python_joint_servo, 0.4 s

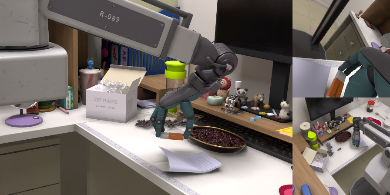R joints 12 71 52 17 -105 -154, 443 -42 825, -1 1 -100, -78 63 2, 57, tips 15 11 123, 21 82 123, 4 83 124, -13 73 120, -28 75 108. Torso joints 696. Camera -220 -872 1189, 55 80 -25, 83 -56 4
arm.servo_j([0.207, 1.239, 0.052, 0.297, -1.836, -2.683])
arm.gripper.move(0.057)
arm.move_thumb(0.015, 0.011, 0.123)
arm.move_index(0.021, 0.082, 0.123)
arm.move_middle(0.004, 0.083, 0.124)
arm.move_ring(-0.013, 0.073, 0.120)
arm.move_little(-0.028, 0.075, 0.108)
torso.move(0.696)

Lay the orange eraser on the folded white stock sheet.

arm.servo_j([0.266, 1.234, 0.069, 0.205, -1.863, -2.814])
arm.gripper.move(0.042)
arm.move_thumb(0.015, 0.025, 0.120)
arm.move_index(0.021, 0.070, 0.123)
arm.move_middle(0.004, 0.074, 0.123)
